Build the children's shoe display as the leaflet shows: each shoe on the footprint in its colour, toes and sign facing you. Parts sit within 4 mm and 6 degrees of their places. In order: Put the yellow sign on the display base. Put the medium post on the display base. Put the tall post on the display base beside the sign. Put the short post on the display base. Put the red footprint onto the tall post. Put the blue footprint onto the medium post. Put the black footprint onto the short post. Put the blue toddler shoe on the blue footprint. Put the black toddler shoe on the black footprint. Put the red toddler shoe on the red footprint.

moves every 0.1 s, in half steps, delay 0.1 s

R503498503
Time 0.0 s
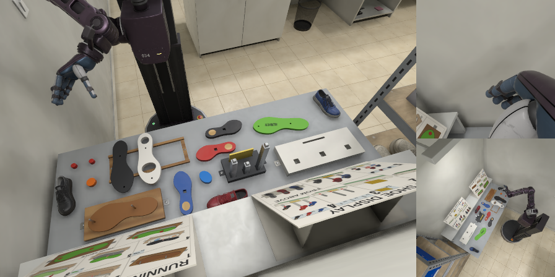C557 R408602352514552416401502485081t513490603i518589604m503590605r489590602l476588586e377566436

B501502505
B505506517
B509511534
R508502496 B513516549
B516520561
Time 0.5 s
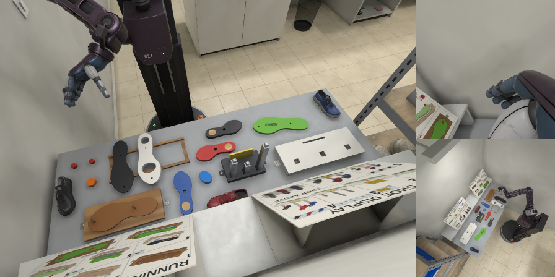C557 R426602349522552417403502476081t513490603i518589604m503590605r489590602l476588586e388566429

B518522566
B518523568
B517522565
B515519556
B512514544
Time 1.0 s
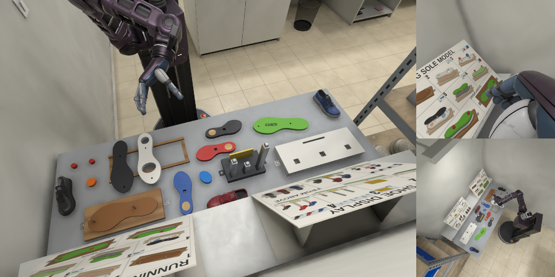C557 R472602346539552424411502455081t513490603i518589604m503590605r489590602l476588586e413566418

B507509528
B503504513
B505502512
B510504525
B516508542
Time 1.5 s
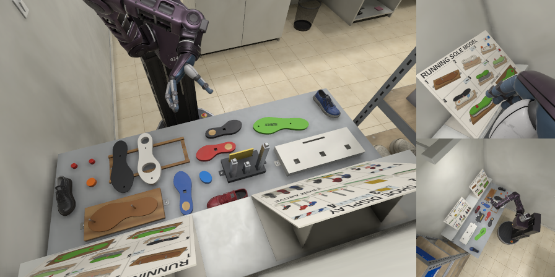C557 R488601348546551428415502447081t513490603i518589604m503590605r489590602l476588586e427566413

B521512555
B525514563
B526514567
B525514565
B522512558
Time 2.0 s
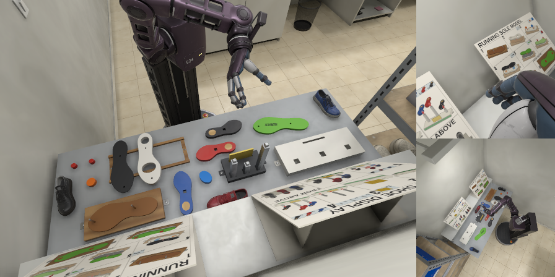C557 R532602354560552440428502430081t513490603i518589604m503590605r489590602l476588586e454566405

B518510547
B512506532
B506503515
hold
hold
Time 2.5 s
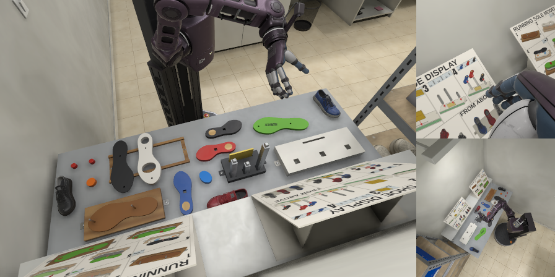C557 R555602361567552447438502422081t513490603i518589604m503590605r489590602l476588586e475566402

hold
hold
hold
hold
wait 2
R502504504503500500500
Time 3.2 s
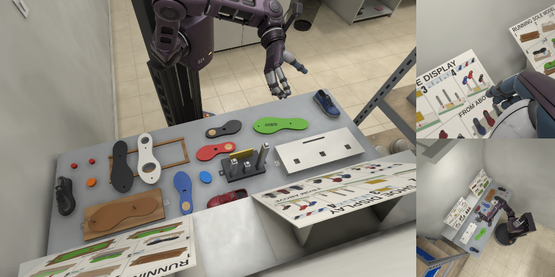C557 R554602361567552447438502422081t513490603i518589604m503590605r489590602l476588586e475566402

R505516507511500496500
R510534510520498491500
R516554515533498485500
R520570523548498479500
R522584533561500475500
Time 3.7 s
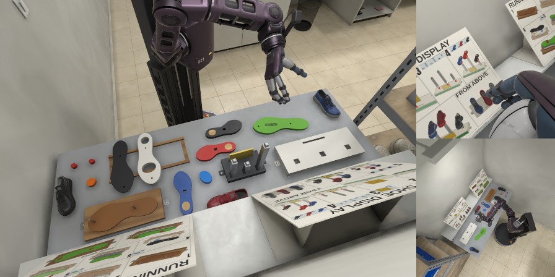C557 R557612364573555460440525424081t513490603i518589604m503590605r489590602l476588586e475570396

R522594546574504472500
R520596558582508471500
R519596572591512470500e492570427
R513590583598518474500e489582424
R507578587605524474500e482592427
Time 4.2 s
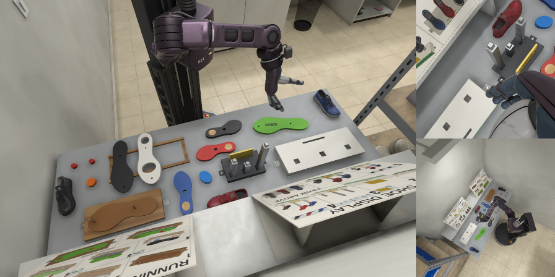C557 R562636380585552493448580469081t513490603i518589604m503590605r490590602l476588586e474585380

R501560588614532476500e474600430
R494540580620540481500e465608436
R487518564625546488500e454614442
R481500546629552493500e439616451
R473486524631556497500e432614463
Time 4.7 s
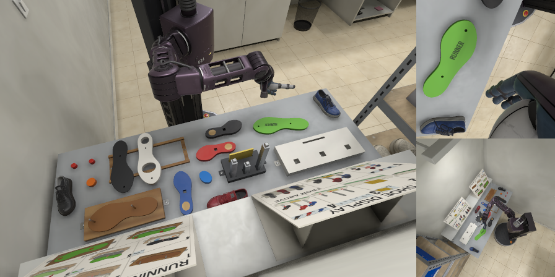C557 R561644397592539506466572560081t513490603i518589604m503590605r490590602l476588586e468605367

R466476501631558506500e420612474
R459472477631560510500e410602487
R452472454628560513500
R445474435627560515500e395574513
R436476420623560517500e394562523
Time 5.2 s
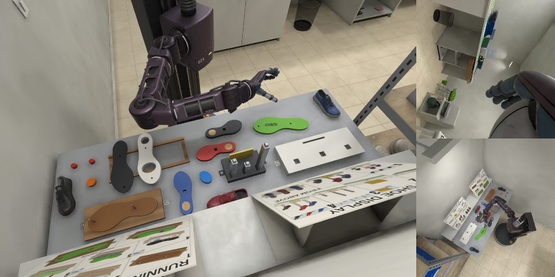C557 R552639391591541501512472595081t513490603i518589604m503590605r490590602l476588586e448630362

R432484412619558519500e394540530
R426488410615556520500e396518537
R425494414607554520500
R425496421601552518500
R430500431594550517500
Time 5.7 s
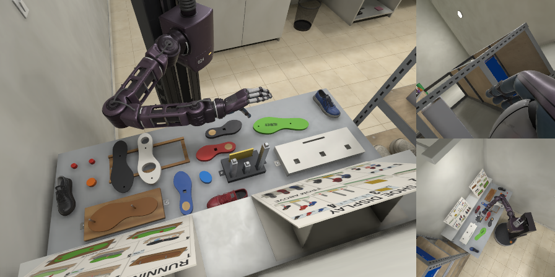C557 R531636368583555506554416506081t513490603i518589604m503590605r490590602l476588586e417636371

R437502441586546518500
R447504455579544517500
R456506465571542517500e464428532
R465510477565540519500e481422526
R476510488557536518500e492420522
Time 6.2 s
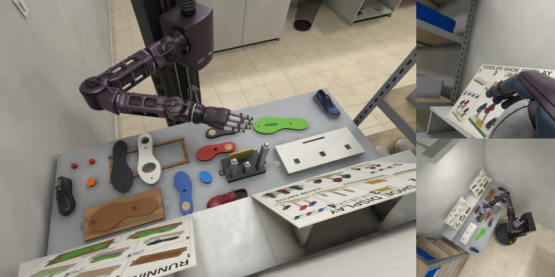C557 R518638357580559514554441439081t513490603i518589604m503590605r490590602l476588586e407625379

R484514495553532517500e502428517
R489518501546530516500e510432513
R493520505539528516500e515440510
R497520510533524516500e522444508
R501518511527520514500e522454505
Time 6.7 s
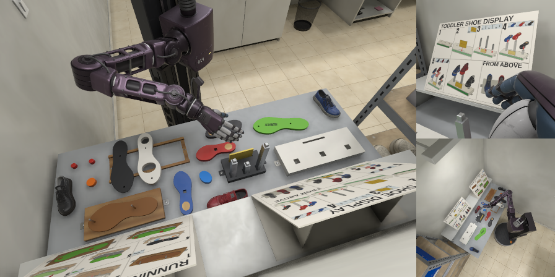C557 R514642356575563518538480410081t513490603i518589604m503590605r490590602l476588586e408607383

R501516511524518512500e520462504
R501514511518514509500e519470502
R502510510512510507500
R502508507508506506500
hold
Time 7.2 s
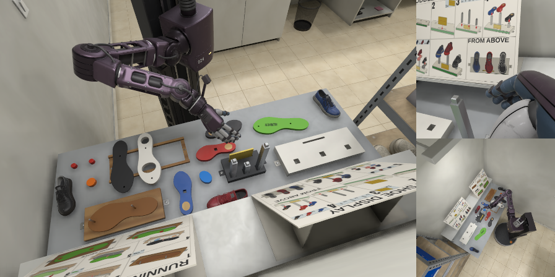C557 R514646359572566520527499404081t513490603i518589604m503590605r490590602l476588586e413598383

hold
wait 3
R503498503
R503498505
hold
hold
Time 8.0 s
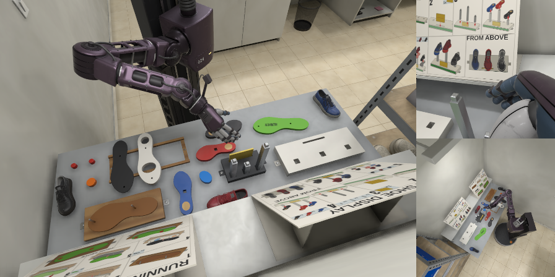C557 R514646359571567520527500404081t513490603i518589604m503590605r490590602l476588586e414597383

hold
R498504499t500506501i500494501m500493500r500493500l500495503
R494510498498500499500t500512501i500488501m500488500r500488500l500491504
R493518497497500497500i500487501m500488500r500488500l500491504
R493526497497500497500t500512500i500489500m500488500r500488500l501492503
R495534496495500496500t500512500i500489500m500488500r500488500l500487502
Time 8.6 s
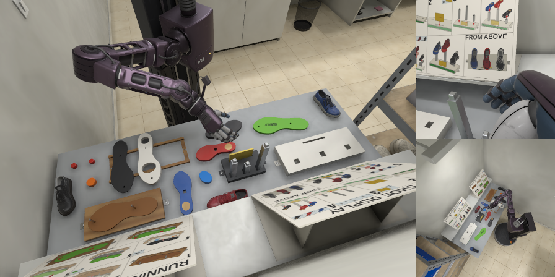C557 R513648359572566519527499404066t513500605i518578606m503579605r490579602l476580590e412600383

R500542497495500496500t500513500i500489500m500488500r500488500l500483502
R503548497495500496500t500513500i500489500m500488500r500488500
R505552497494500498500t500501500i500499500m500498500r500494500l500497500
R507554498t501509498i500495499m500498499r500495500l500498500
R508554496t500503500i500495500m500496500r500497500
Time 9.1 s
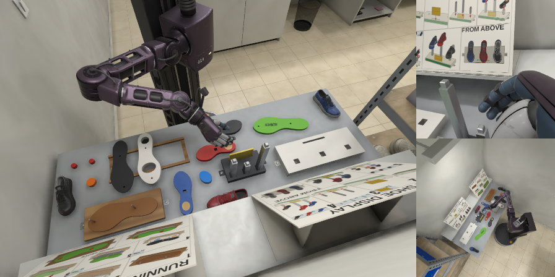C557 R513660357574565517527494404037t513515605i518564606m503564605r490562602l477563592e409619378

R508554496m500495500r500497500
R508554496502500501500t499501501m500496500
R508554496503500503500t501511498i500494499m500498499
R509550495506500502500t500501500i500499500m500499500
R508546493505500504500i500501500
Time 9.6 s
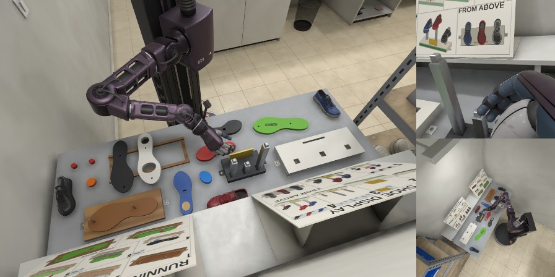C557 R514672356574565517527495404025t513521604i518558605m503559605r490559602l476561592e411630376

R507540495505500504500
R505534497505500504500
R505528497
R504518498
R501512498
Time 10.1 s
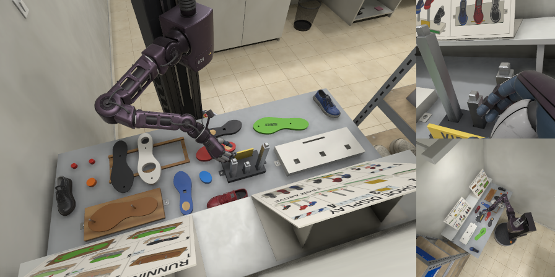C557 R516682355572566520527500404026t513520604i518558605m503559605r490559602l476561592e412640375

hold
hold
hold
R513512506500502503500
R527524509
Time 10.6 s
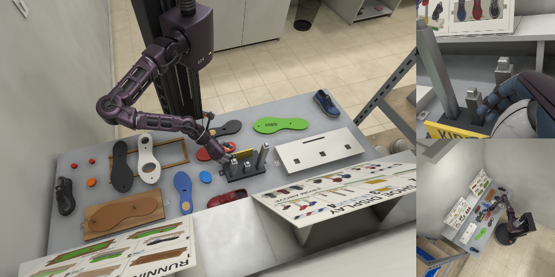C557 R516683354572566520527500404026t513520604i518558605m503559605r490559602l476561592e412642375

R538532510
R540534511
R535532510
R528524510
R516512505
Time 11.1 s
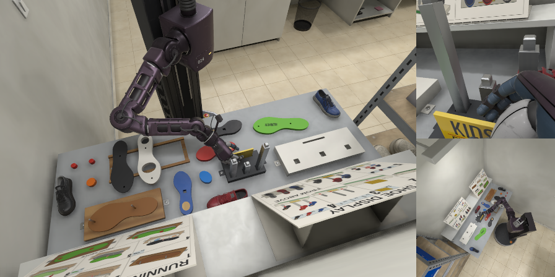C557 R524691356571567520527500404026t513520604i518558605m503559605r490559602l476561592e419657376

hold
hold
Rt500505500i500494500m500495500r500495500l500495500
hold
R500500503t500505500i500494500m500495500r500495500l501495500
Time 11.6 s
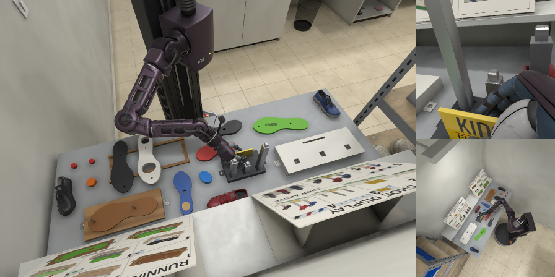C557 R526693357571567520527500404022t513522605i518556606m503557605r490557602l476559592e421660376

Rt500504500i500494500m500495500r500495500l501494500
Rt500504500i500494500m500495500r500495500l500494500
Rt500504500i500494500m500495500r500494500l500494500
Rt500504500i500494500m500495500r500494500l500494500
Rt500505500i500494500m500495500r500494500l500494500
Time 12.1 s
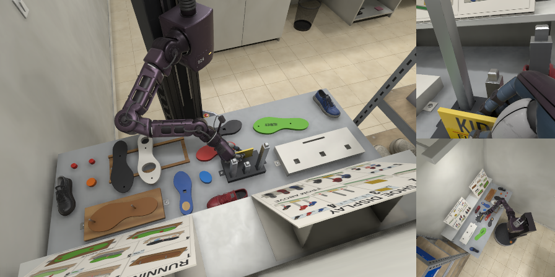C557 R525693357571567520527500404007t513528605i518547606m504549605r490549602l477550592e421660376

Rt500505500m500495500r500494500l500494499
Rt500501500i500497499r500495500
Rt500506497i500496498m500500499r500498499l500495500
Rt501512495i499495498m500500498r500497499l501500500
Rt501515495m500499499l501499500
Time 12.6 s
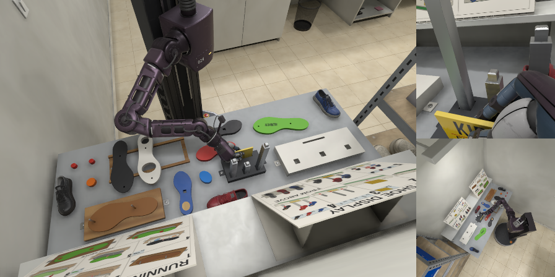C557 R525693357571567520527500404003t513528605i518542605m503545605r489544603l476543592e421660376

Rl501498499
Rt501513496i500497499m500499500r501497499l500499500
hold
hold
R500482503
R502464501
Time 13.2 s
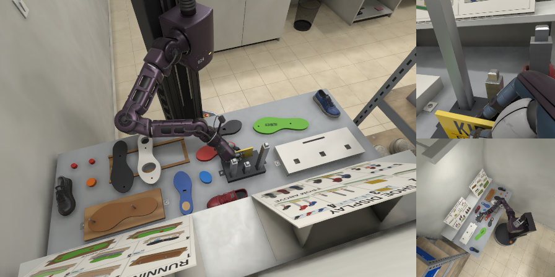C557 R525692357571567520527500404002t512528605i518542605m503544605r489544603l476544592e421660376

R506448505
R516444513
R540442527503500500500
R564442536504500498500
R584448539504500498500
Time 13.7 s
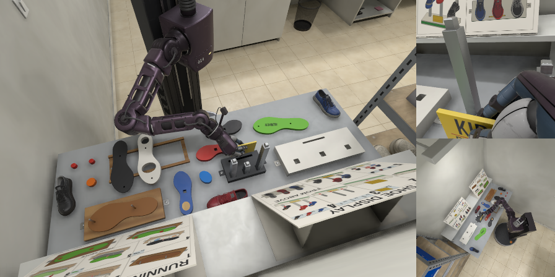C557 R530680360571567521526501404002t513529605i518543606m503544605r490543603l477543592e428661373

R592452536506500499500
R597458532507500501500
R601464528509500502500e622504488
R605472523512500504500e616474483
R607478517513500506500e605450482
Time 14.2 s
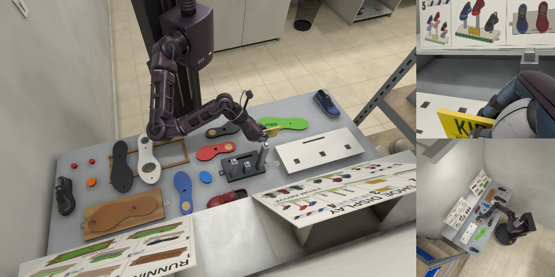C557 R551670367571566524526507404002t513529605i518543606m503544605r490543603l477543592e452667370

R606488511515500507500e602440488
R607496507515500510500e602446500
R607508504517500514500e604464517
R607518501517500517500
R604532499517500517500
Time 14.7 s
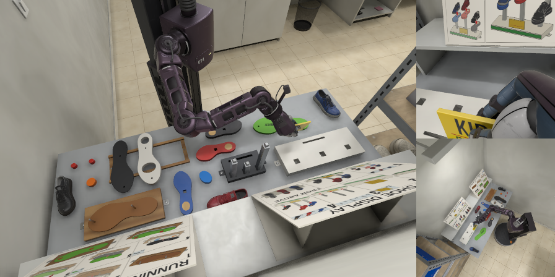C557 R581668370565568534526523406002t513529605i518543606m503544605r490543603l477543592e485654371

R600542501517500517500
R588550502513500513500
R574554503507502508500
R554546503
R534534502
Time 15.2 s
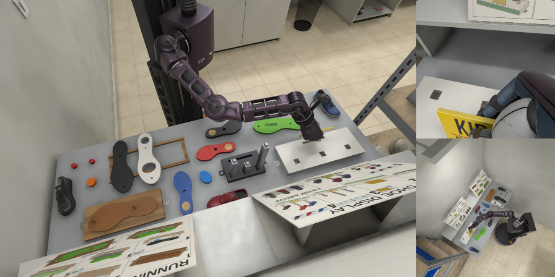C557 R602678371556571543523536410002t513529605i518543606m503544605r490543603l477543592e505651383

R514518501
R503508500500502500500
hold
hold
Rt501512496m500499499r500497498l500499499
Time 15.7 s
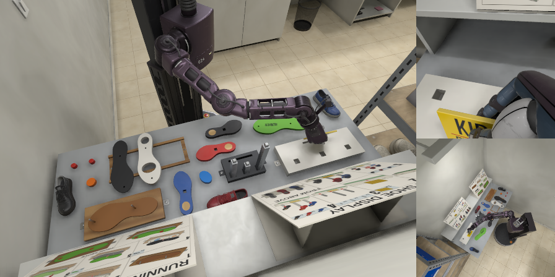C557 R606683371556571542522537410002t513529605i518543606m503544605r490543603l477543592e510651388

hold
hold
R497498503
hold
hold
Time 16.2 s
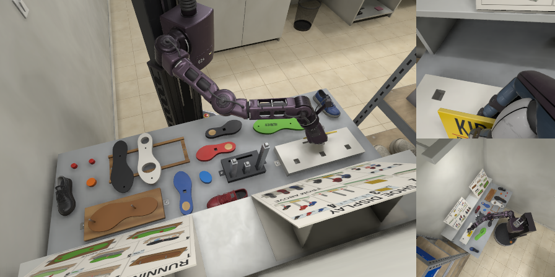C557 R606683371557571542522537410002t513529605i518543606m503544604r489542602l477542591e509651387

hold
R497502503497498497500
R498504506491496492500
R498506506486494489500
R498508506483494489500
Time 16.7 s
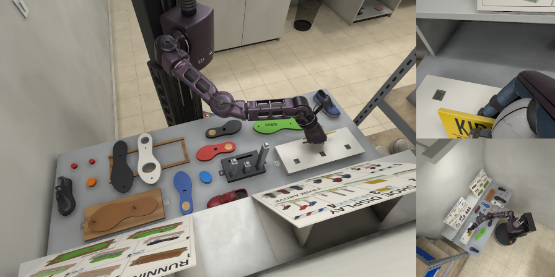C557 R606683371558571540524532409002t513529605i518543606m503544604r489542602l477542591e508652386

R498508506486494492500
R501510506
R500508503
R500504500498500499500
hold
